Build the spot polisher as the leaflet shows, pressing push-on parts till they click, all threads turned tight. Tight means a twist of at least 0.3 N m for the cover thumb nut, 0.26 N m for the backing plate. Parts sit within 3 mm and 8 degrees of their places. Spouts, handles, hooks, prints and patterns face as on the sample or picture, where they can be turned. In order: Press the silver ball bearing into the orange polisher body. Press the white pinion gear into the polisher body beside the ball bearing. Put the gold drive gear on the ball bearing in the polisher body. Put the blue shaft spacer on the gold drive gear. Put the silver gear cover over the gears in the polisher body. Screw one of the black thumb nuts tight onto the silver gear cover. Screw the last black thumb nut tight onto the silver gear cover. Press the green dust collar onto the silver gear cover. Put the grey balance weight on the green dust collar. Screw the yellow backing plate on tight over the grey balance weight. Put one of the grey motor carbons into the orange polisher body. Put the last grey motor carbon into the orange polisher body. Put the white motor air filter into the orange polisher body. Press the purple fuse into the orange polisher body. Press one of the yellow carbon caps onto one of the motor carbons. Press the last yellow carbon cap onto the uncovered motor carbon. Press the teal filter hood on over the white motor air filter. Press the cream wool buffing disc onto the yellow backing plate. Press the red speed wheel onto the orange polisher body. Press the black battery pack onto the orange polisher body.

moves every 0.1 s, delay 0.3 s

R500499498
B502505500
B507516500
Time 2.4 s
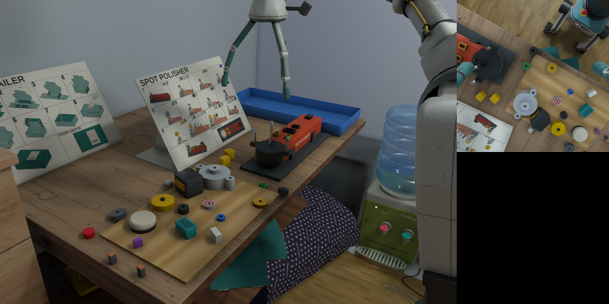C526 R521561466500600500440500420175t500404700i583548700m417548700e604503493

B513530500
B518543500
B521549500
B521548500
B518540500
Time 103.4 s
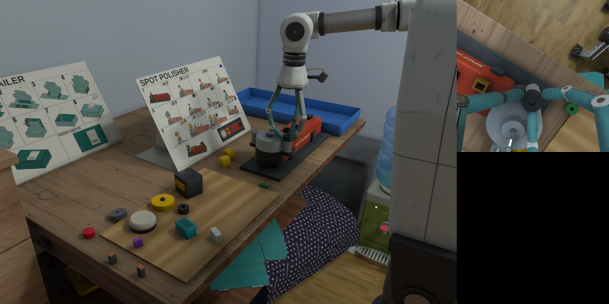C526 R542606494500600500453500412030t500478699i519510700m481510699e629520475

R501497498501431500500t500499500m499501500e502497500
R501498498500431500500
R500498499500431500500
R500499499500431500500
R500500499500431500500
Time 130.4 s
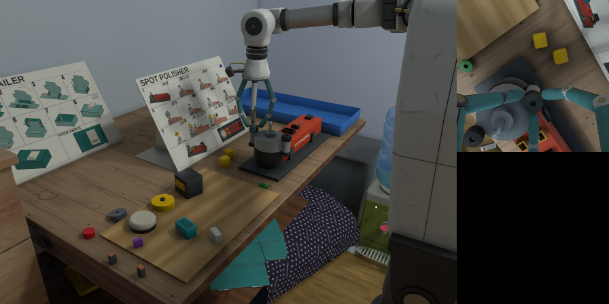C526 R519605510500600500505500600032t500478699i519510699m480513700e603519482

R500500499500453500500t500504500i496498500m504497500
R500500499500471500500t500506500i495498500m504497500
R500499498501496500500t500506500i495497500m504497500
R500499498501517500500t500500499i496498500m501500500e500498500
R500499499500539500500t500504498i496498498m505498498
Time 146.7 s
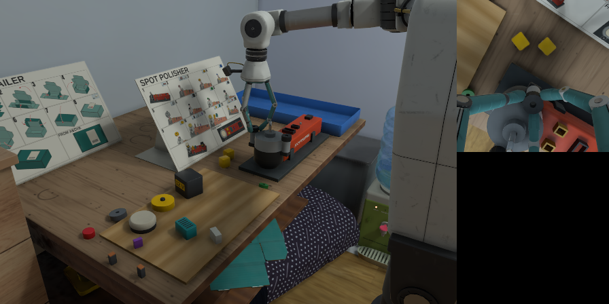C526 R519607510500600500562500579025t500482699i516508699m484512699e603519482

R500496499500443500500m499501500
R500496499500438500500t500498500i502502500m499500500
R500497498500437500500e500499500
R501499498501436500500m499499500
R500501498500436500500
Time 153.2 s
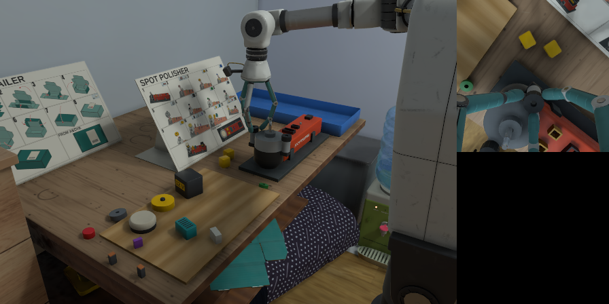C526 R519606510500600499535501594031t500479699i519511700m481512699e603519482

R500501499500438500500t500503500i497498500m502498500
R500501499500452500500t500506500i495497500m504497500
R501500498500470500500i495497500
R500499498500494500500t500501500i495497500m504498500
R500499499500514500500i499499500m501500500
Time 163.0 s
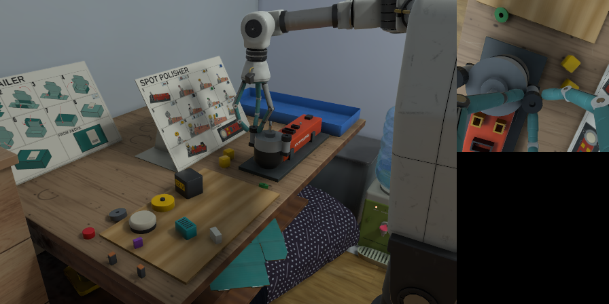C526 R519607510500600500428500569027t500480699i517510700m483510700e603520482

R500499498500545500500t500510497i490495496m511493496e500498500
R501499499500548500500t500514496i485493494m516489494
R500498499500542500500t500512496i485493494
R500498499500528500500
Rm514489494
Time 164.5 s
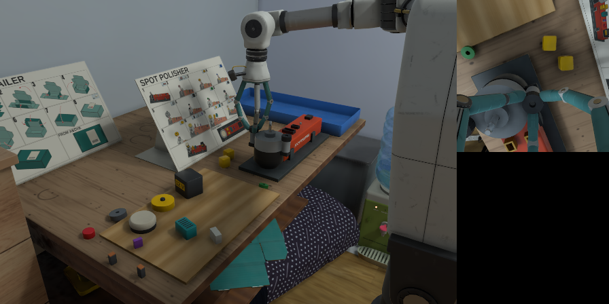C526 R519607510500600500498500600023t500482699i514509699m484510699e603519482

R501498498500523499500t500510497i484494494m514488494
Rt500512496i483492493m517487493
Rt500514496i481491492m519486492
Rt500515495i479489491m521485491
hold
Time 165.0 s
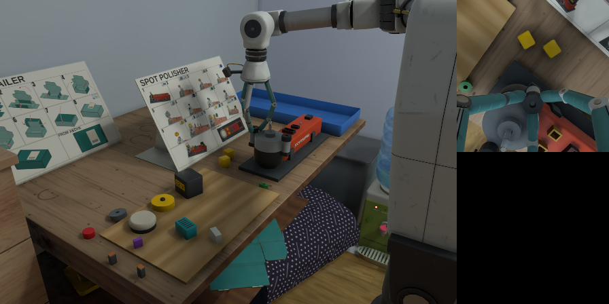C526 R519607510500600499546500589023t500483699i514509699m484509699e603520483

R501498498501501500500
R501498498501507500500
R501498498500514500500
R501498498500522500500e499499500
R501498498500525500500
R500498498500519500500
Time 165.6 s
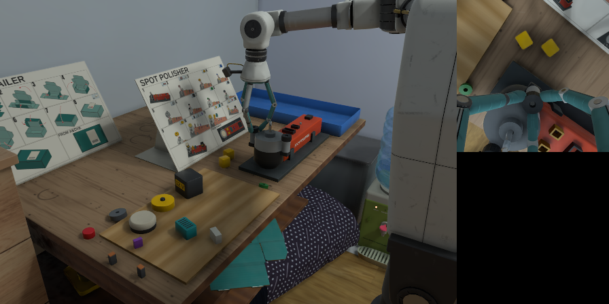C526 R519607510500600500551500586022t500483699i514509699m484509699e603520482

hold
hold
Ri478491491
hold
Rt500511497i484493494m516488494
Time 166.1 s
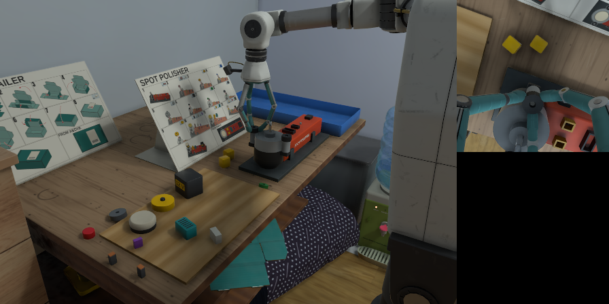C526 R519607510500600500572500569022t500483699i514509699m484509699e603519482

R501498497500501500500t500504499i495497498m506496498
Rt500499500i501500500m500501500
R501498498500499500500t500499500i501500500m499501500
R501498498500492500500t500498500i501500500m498500500
R500497498501473500500t500498500i501500500m498500500
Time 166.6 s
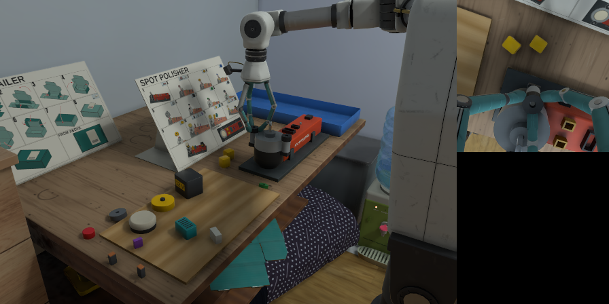C526 R519607510500600500572500569023t500483699i514510699m483509700e603519482

R500496498501454501500t500497500i502501500m497501500
R500495499500442501500t500498500
R500496499500437500500e500499500
R500498499500436500500t500499500i502501500e499498500
R500499499500436500500
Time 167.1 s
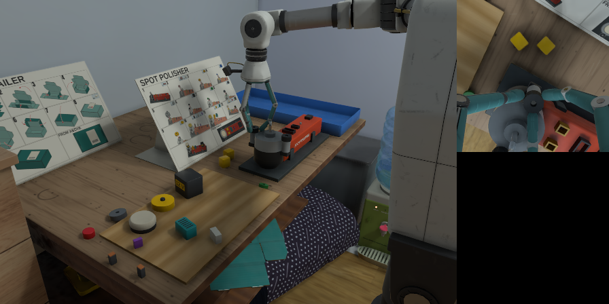C526 R519607510500600500552500586030t500479699i518511700m481511700e603519482

R500500499500436500500t500499501
R501501498500438500500t500502501i497498500m503499500
R500501498500452500500t500504500i496497500m505497500
R500500498500470500500t500506500i496497500
R500499499500494500500t500506500i496497500m505497500
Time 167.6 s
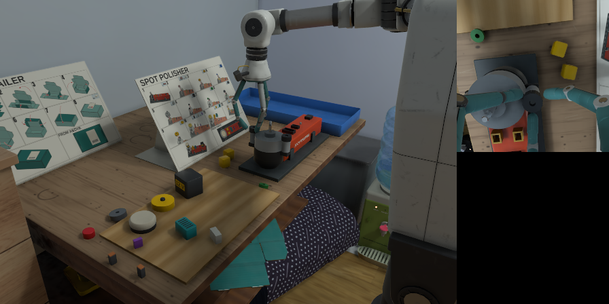C526 R519606510500600500459500591034t500477699i520512700m479512700e603519482

R500498499500514500500t500501500i495497500m501500500
R500499499501533500500t500504498i496498498m505498498
R500499499501545500500t500511496i489494495m512493495e500498500
R500499498500548500500t500514496i484493494m516490494
R500498499500543500500t500513496
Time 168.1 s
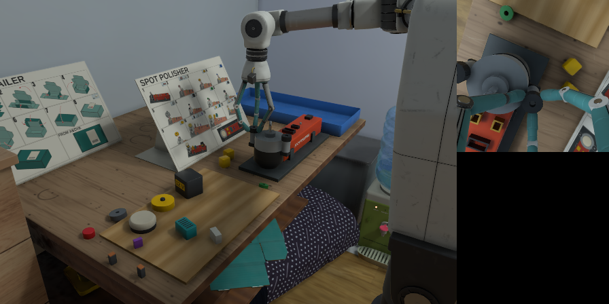C526 R519607510500600499428500570025t500481700i516509700m483510700e603520482

R500498499500528500500m514489494
hold
hold
hold
hold
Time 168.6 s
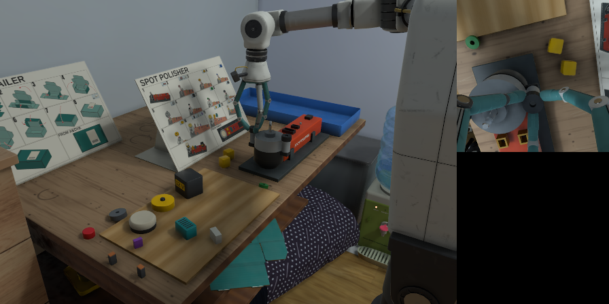C526 R519607510500600500482500598023t500483699i515508699m484509699e603519482

R500498498500512500500
R500498498500525500500
R500498499500542500500
R500498499500554500500
R500498498500556500500
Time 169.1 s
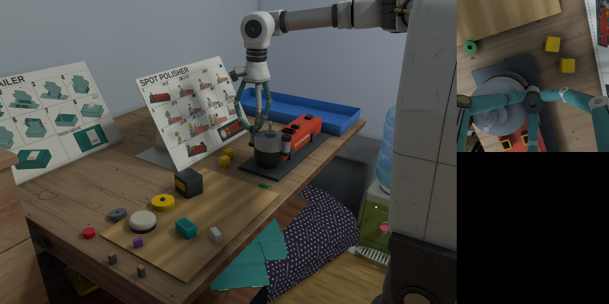C526 R519607510500600500489500599023t500483699i515509699m484509699e603519482

R500498498500550500500e500498500
R500498498500533500500
R500498498500517500500
hold
hold
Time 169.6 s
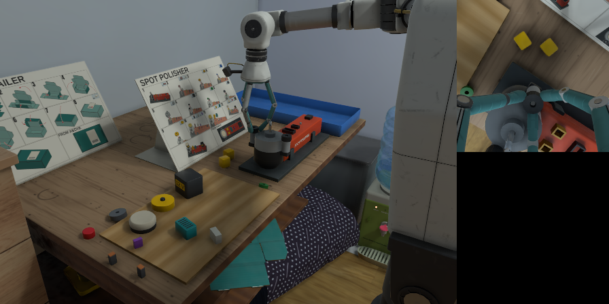C526 R519607510500600500558500582023t500483699i515509699m484509699e603520482

Ri484492494m514488494
hold
Rt500507498i490495497m509493497
R501498498501501500500t500501500i499499500m502499500
Rt500499500i501500500m500501500
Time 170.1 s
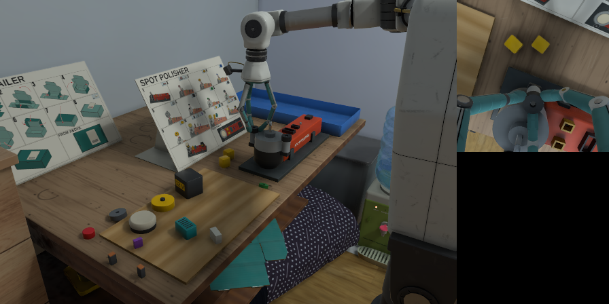C526 R519607510500600500569500572023t500483699i515509699m484509699e603519482

R501498498500498500500t500498500i501500500m499501500
R500498499500487500500t500498500i501501500m498501500
R500497499500468500500t500498500i502501500m498501500
R500496498500451500500t500497500i503502500m497501500
R501495498500441500500t500497500
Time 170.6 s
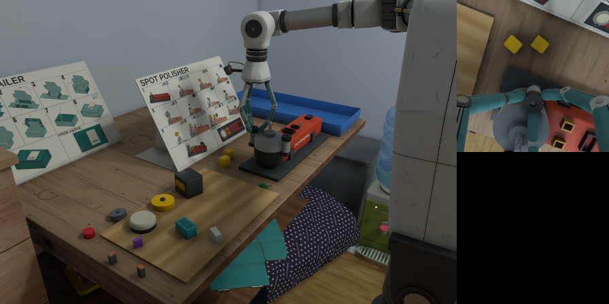C526 R519607510500600500569500572027t500481699i517510700m483511700e603519482

R501496499500438500500
R500498499500438500500t500499500
R500500499500438500500t500499500e499499500
R500501498500437500500
R500500499500443500500t500505500i495497500m505497500
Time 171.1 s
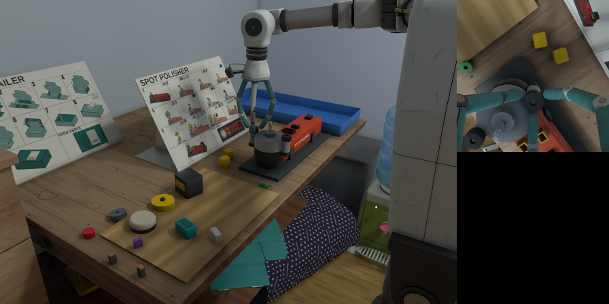C526 R519606510500600500507500600034t500477699i520512700m479512700e603519482

R500500498500458500500t500505500
Rt500505500i495497500m505497500
R500499499501500500500t500501500i495496499m501499499
R500499499501520500500t500502500i497498499m504499499
R500499499500538500500t500508497i490494496m512494496
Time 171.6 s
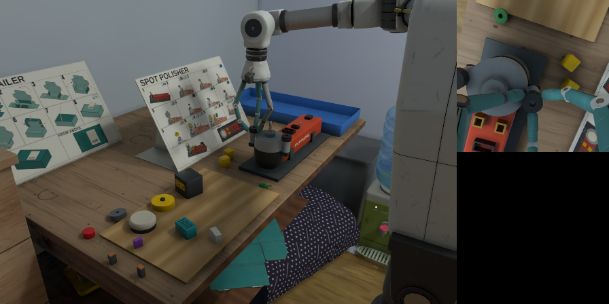C526 R519607510500600500428500570027t500480700i516510700m482510700e603519482

R501499498500547500500t500513496i484492494m517491494
R500499498500547500500m515490494
R500498498500538500500e500498500
R500498498500523500500i484493494m514489494
Ri483493494
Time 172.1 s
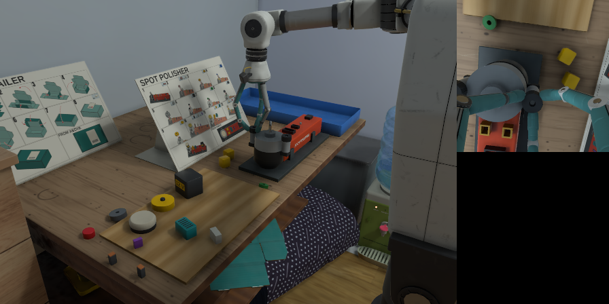C526 R519607510500600500459500591023t500482699i515508700m485510700e603520482

R500498498500503500500t500512496i481492493m516487494
Rt500514495i479491492m518485492
Rt500516494i477490490m520484491
R500498498500503500500i477490491
R500498499500510500500t500515495
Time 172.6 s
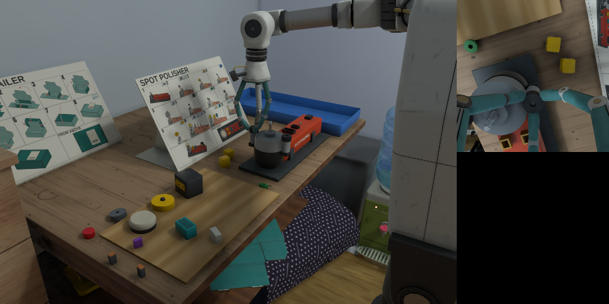C526 R519607510500600500486500599023t500483699i515508700m485510700e603519482

R500498499500520500500
R500498499500532500500
R500498498501539500500
R500498498501539500500
R500498498500532500500i475494491m517480491
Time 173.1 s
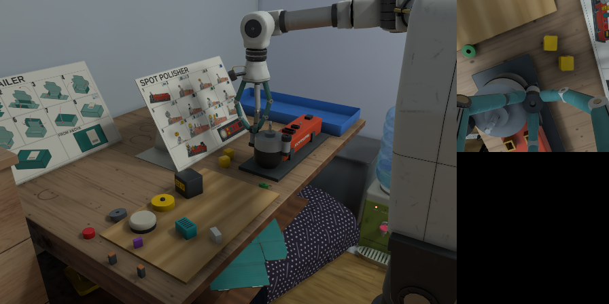C526 R519607510500600500501500600022t500483699i514508699m484510699e603519482

R500498499500520500500i473497491m515477491
hold
Ri472499491m514475491
R500498498
Ri472500491m513475491
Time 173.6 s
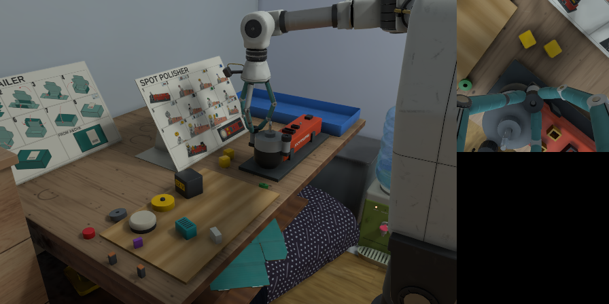C526 R519607510500600500544500590022t500483699i517505699m487513699e603520482

R500498498500503500500t500520493i465497487m519471488
R500498498500507500500t501522492i463496485m521469486
R500499498500512500500m521469486
R500499498500514500500i463496485m521468486
R501499498500513500500
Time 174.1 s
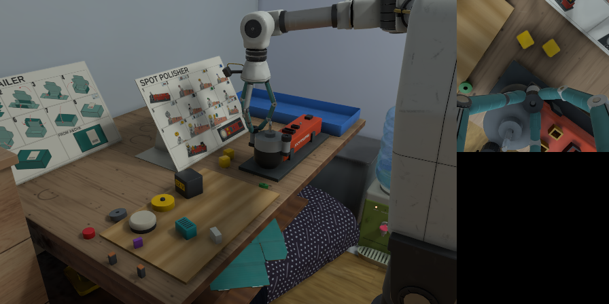C526 R519607510500600500547500588022t500483699i516506699m486512699e603520482

R501499498500509500500i463498486m520467486
hold
Rt501522492i462499485m520466485
hold
Rt501522492i462500485
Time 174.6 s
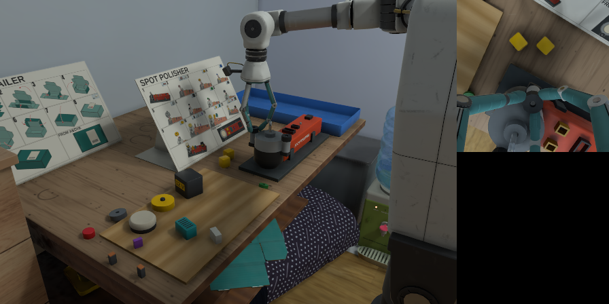C526 R519607510500600500560500580022t500483698i516506699m486512699e603520482

R501499498500503500500
R501499498500508500500
R501499498500510500500
R501499498500508500500
R501499498500505500500
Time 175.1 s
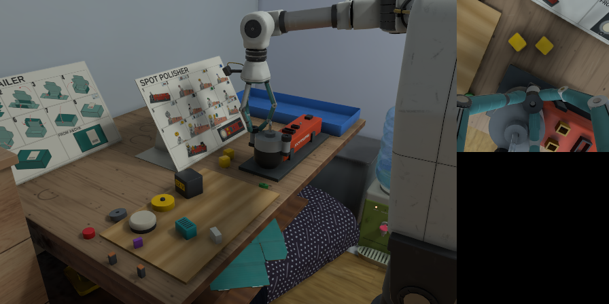C526 R519607510500600500561500579022t500483698i515507699m485511699e603520482

hold
Rt501521492
hold
Rt501513496i480494493m516485493
Rt500502499i496500499m502496499
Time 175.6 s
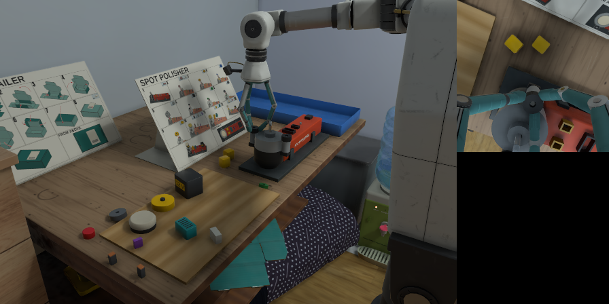C526 R519607510500600500568500573022t500483698i515507699m485511699e603520482

R501500498t500499500i500501500m499500500
R500499498t500499500i500502500m498500500
R500494498t500498500i500502500m497500500
R500480498500499501500t500498500i501502500m497500500e502493500
R501465496498498502500t500496500i502504500m495501500e507489499
R503451489496495503500t500496501i504505500m495501500
R506456478494492504500t500496501m496500500
R509480464493490506500m498499500
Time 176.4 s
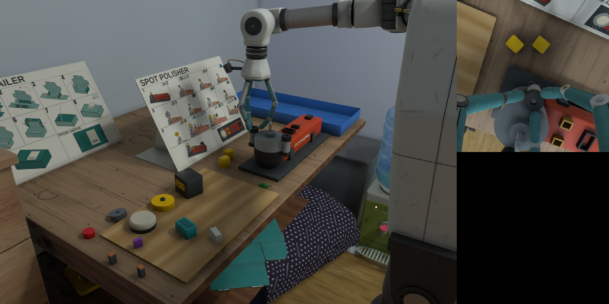C526 R519604510500600500568501573029t500480698i519508699m483514699e603519482

R511508454492488507500t500498500
R512530452491487508500
R512541454491487508500
R511547456491487509500
R510549459492488509500
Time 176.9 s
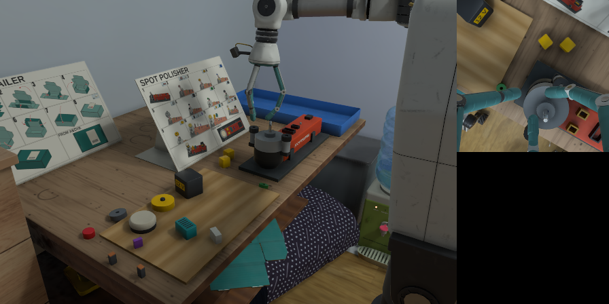C526 R521595496492599490557513581039t500474699i523513700m478514700e612517481

R509551464493489509500
R507550471494491507500
R505545481496494505500
R503535489498497503500
R501520495
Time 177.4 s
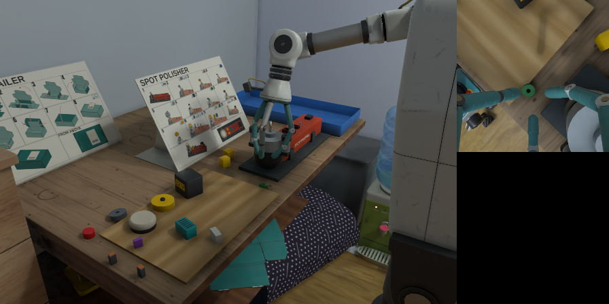C526 R525616478483596476538529588039t500474699i523513700m478514700e621523478

hold
R500500499500500501500
hold
hold
hold
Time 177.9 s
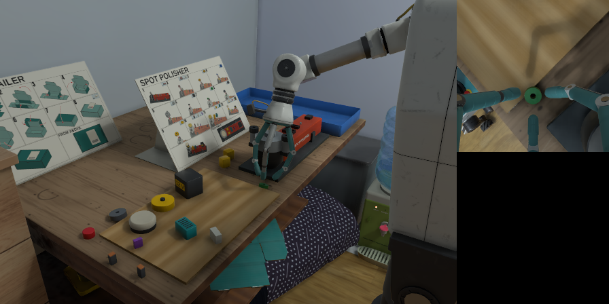C526 R526628474480594473533533588039t500474699i523513700m478514700e622527477

R499505496e498506501
R498511495e497509501
R497515494
R497513495
R498508495
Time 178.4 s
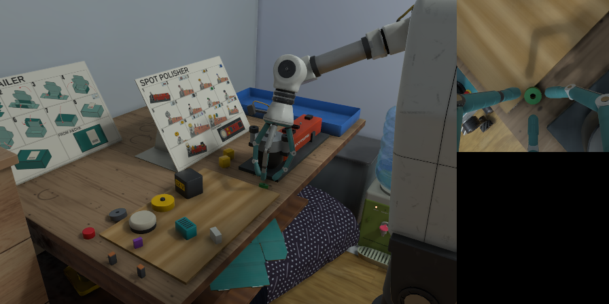C526 R525630473480594472533533588039t500474699i523513700m478514700e621528477

R499503497
hold
Rt500502500i497499500m502499500
Rt500504500i495498500m504498500
R500500498t500504500i495497500
Rt500504500i496497500m503498500
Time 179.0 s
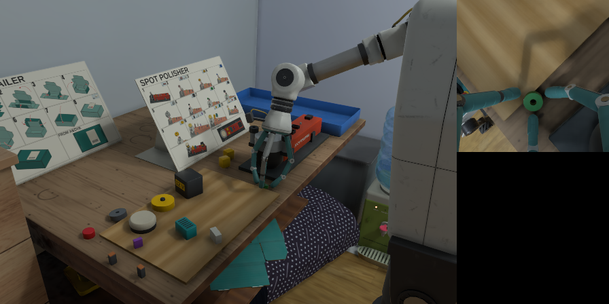C526 R524633472480594472533533588039t500474699i523513700m478513699e620530478

Rt500504500i496497500m503498500
Rt500504500i495497500m503498500
R500499499t500504501i495497500m503498501
Rt500502499i496498498m503499499
Rt500504498i493496497m506497498
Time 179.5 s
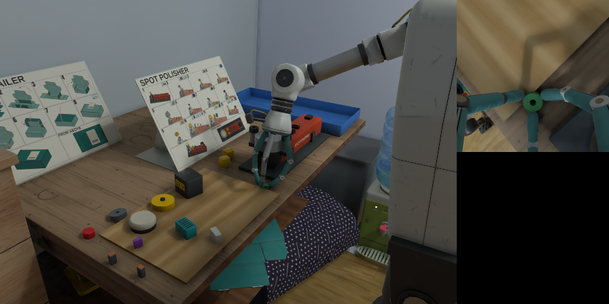C526 R524634472480594472533533588026t500481699i516509700m483510699e620530478

hold
Ri494497498
hold
hold
R500489498
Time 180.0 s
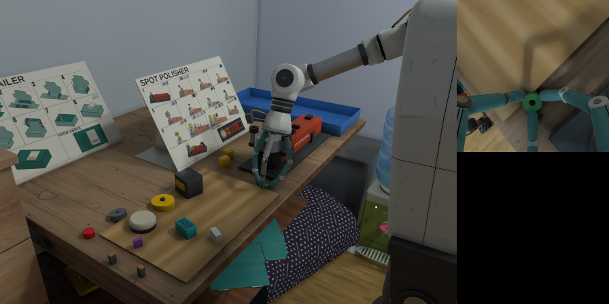C526 R524634472480594472533533588023t500482699i515508699m483509699e620530478

R500478499501500499500
R500463503503500498500
R501454507505500496500
R503449514507500495500
R503447521509500494500
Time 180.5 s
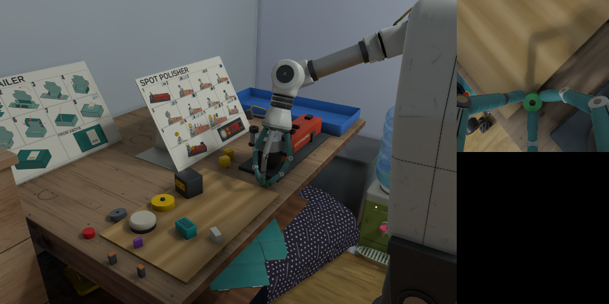C526 R524630473480594473533532589023t500482699i515509699m483509699e621529478

R504449528510500492500
R505452533511500492500
R505455536511500492500
R506457538510500492500i495496498m506498498
R507461538509500493500e488489504
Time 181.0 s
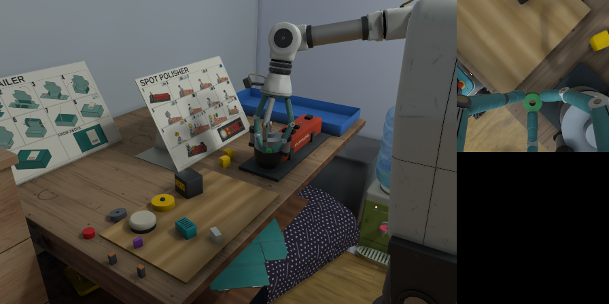C526 R526608482488598485536519592023t500482699i515509699m483509699e622524478

R506468536508500494500e491489503
R505486525
R503503513503499498500
R501509504
R500505501501500499500
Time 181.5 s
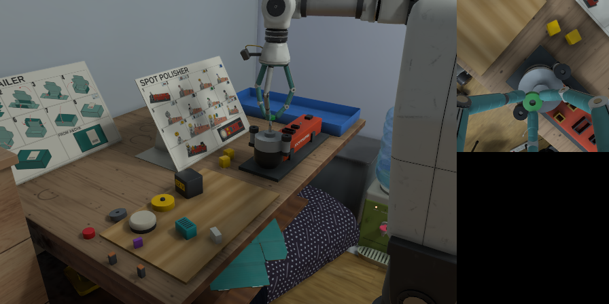C526 R530592500498600498537502593023t500482699i515508700m484509699e618519479

R500500499
hold
hold
R500502497
R500504497t500504499i493496498m506497498
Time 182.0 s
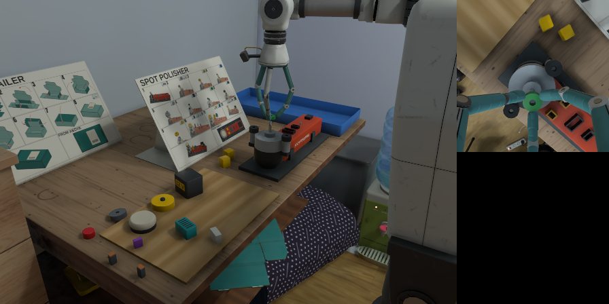C526 R530594503500600500537500593023t500482699i515508700m484509699e616519480

R500505497
R500504498
R500503498
R501502498
R501501498
hold
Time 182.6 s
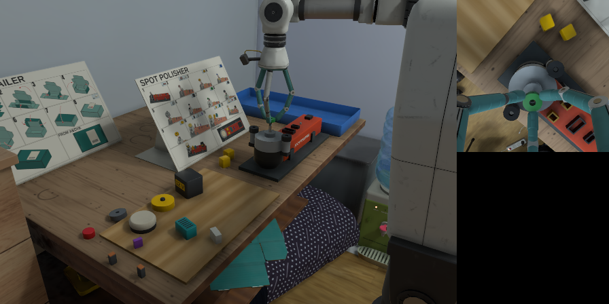C526 R530596502500600500537500593023t500482699i515508700m484509699e616519480

hold
hold
Rt500508498i488494496m510494497
Ri489494496
Rt500502499i496498499m503498499
R500498499t500499500i501500500m499501500
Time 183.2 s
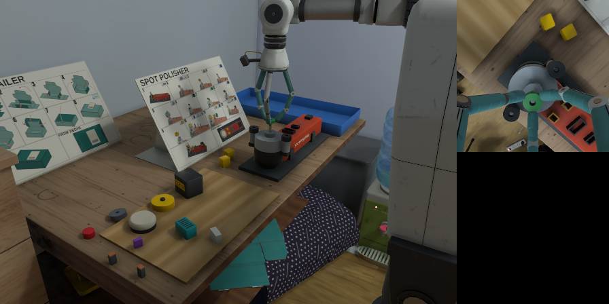C526 R530597502500600500537500593023t500482699i515508700m484509699e616520480

R500497499t500498500i501501500m498501500
R500495498t500498500i502501500m498501500
R500491498t500497500i502501500m498501500
R500487498t500498500i502501500m499501500
R500488498i502502500
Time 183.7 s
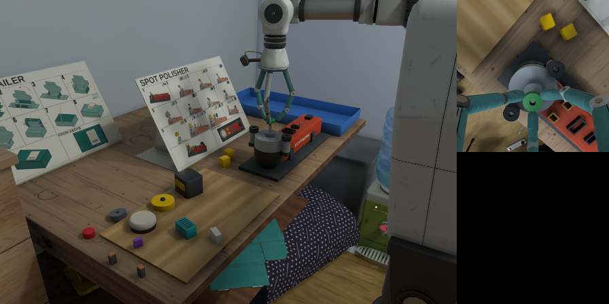C526 R530597502500600500537500593027t500480699i517509700m483510699e616520480

R500491498m499500501
hold
Rt500499500m499500500
hold
Rt500505501i495497500m506497500
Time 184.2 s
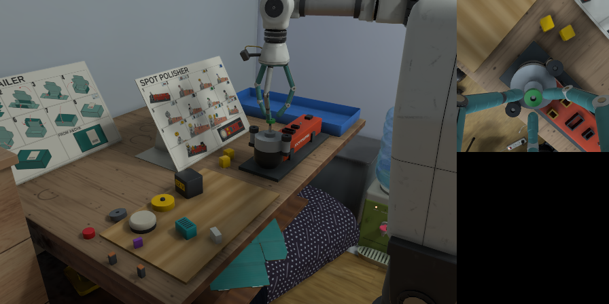C526 R530593502500600500537500593032t500478699i520511700m480511700e617519480

Rt500511501i491495500m509495500
Rt500503500i495497499m504498499
Rt500508497i488493496m511494496
Rt500501500i499500500m500500501
Rt500506499i496498499m504498499
Rt500508498i493496497m507496497
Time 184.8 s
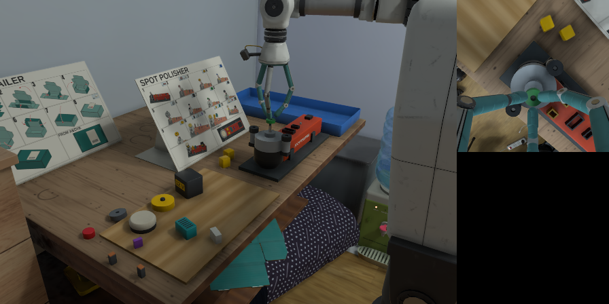C526 R530593502500600500537500593017t500484699i512507699m487507699e617519480

Rt500499500i501500500m500500501
R500502499t500501500i498498500m503498500
R500507499t500496502i505503503m496502502
R500512499m497502501
R500513499
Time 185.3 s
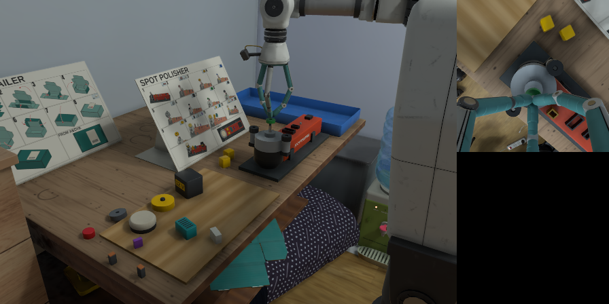C526 R530593502500600500537500593004t500490698i507504697m493504698e617519480

R500514498m498501501
R501516498
R501516499t500499500
R501516499
R501515499i501501500m499501500
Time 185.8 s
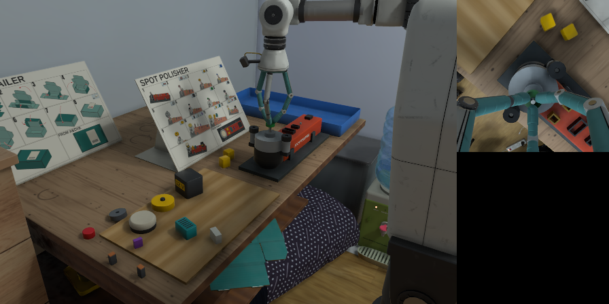C526 R530598502500600500537500593010t500489699i510506699m490505699e616520480

R500516498m499501501
R501516499t500499501i502501501
Ri501500501m499500501
R501516500t500503499i495496498m505496498
Rt500508497i489492496m511493496
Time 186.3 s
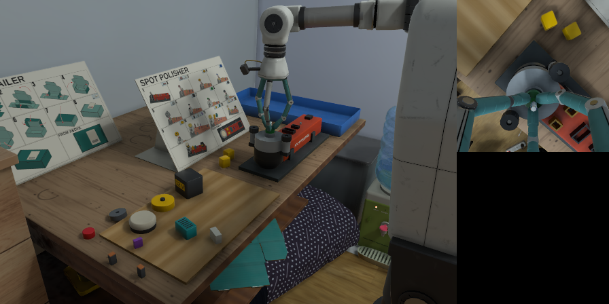C526 R530603502500600500537500593010t500489698i509506698m490506698e616521480

Rt500509497i487491495m514491495
Rm513493496
R501511499t500503500i495496499m506497499
R501506499t500499500i501500500m500500501
R501502499i502501500m499501500
R501499499
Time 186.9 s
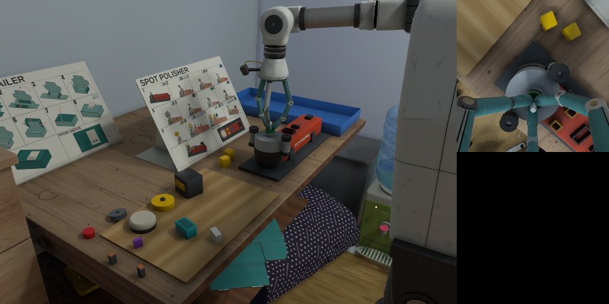C526 R530603502499600500537500593004t500493696i506506696m492504696e616522480

R501490498i501501501
R501475498
R492466493500501500500
R477467483500504500500t500501500m501499500e481490505
R461482472500507499500t500492501i506503501m494503501
